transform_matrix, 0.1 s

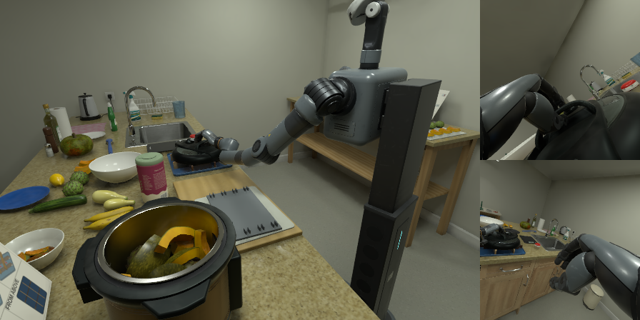R 557 -365 320, 27 46 -84, 85 30 44, 27, tips 17 25 124, 25 68 125, 6 68 125, -13 40 67. L 802 263 126, 81 23 -54, -52 -14 -84, 6, tips 15 -31 123, 24 -55 123, 6 -52 123, -13 -53 119. Base. Camera -422 993 598, 71 -59 -39, -64 -76 -2
right matrix: -0.456 0.846 0.275 0.557 0.834 0.299 0.464 -0.365 0.311 0.441 -0.842 0.320; gripper: 0.027; thumb: 0.017 0.025 0.124; index: 0.025 0.068 0.125; middle: 0.006 0.068 0.125; ring: -0.013 0.040 0.067
left matrix: 0.274 -0.518 0.810 0.802 -0.962 -0.143 0.234 0.263 -0.005 -0.843 -0.537 0.126; gripper: 0.006; thumb: 0.015 -0.031 0.123; index: 0.024 -0.055 0.123; middle: 0.006 -0.052 0.123; ring: -0.013 -0.053 0.119
base: 0.000 0.000 0.000

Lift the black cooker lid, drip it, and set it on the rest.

right matrix: -0.457 0.846 0.276 0.556 0.834 0.299 0.464 -0.366 0.310 0.442 -0.841 0.321; ring: -0.013 0.040 0.066
left matrix: 0.274 -0.523 0.807 0.801 -0.962 -0.144 0.233 0.263 -0.006 -0.840 -0.542 0.127; gripper: 0.031; thumb: 0.017 -0.019 0.123; index: 0.025 -0.068 0.124; middle: 0.006 -0.066 0.124; ring: -0.014 -0.067 0.120
